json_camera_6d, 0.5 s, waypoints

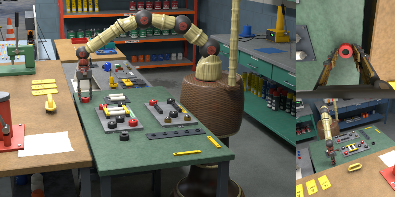R -386 -8 2648, 1 95 31, -97 9 -24, 46. Base. Camera 832, 0 -95 -31
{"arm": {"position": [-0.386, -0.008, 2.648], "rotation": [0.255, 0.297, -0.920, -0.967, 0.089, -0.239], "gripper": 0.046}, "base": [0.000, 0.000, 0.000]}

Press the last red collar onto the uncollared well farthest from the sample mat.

{"arm": {"position": [-0.338, -0.059, 2.603], "rotation": [0.255, 0.297, -0.920, -0.967, 0.088, -0.240], "gripper": 0.038}, "base": [0.000, 0.000, 0.000]}
